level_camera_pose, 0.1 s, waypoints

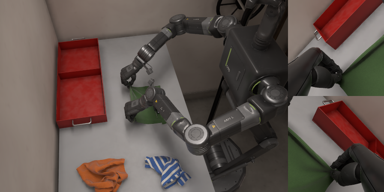R -82 1172 995, -2 100 -1, -94 -2 -34, 0, tips 15 40 124, 22 50 126, 4 47 125, -12 47 122, -27 49 109. L -55 1170 794, -2 100 0, 100 2 -3, 0, tips 16 -41 124, 22 -52 126, 4 -47 126, -13 -47 122, -27 -49 110. Base. Camera 1234, 0 79 62, 100 0 0
R480793499498600499406498466000t500500500i500500500m500500500r500500500l500500500 L486792448498600500600502497000t500500500i500500500m500500500r500500500l500500500 B500500500

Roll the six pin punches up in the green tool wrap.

R486785500500600499406500465000t505538478i496476488m501488494 L493784449499600500600501497000t505459475i496526487m501512493r500499500l499499500 B501500500
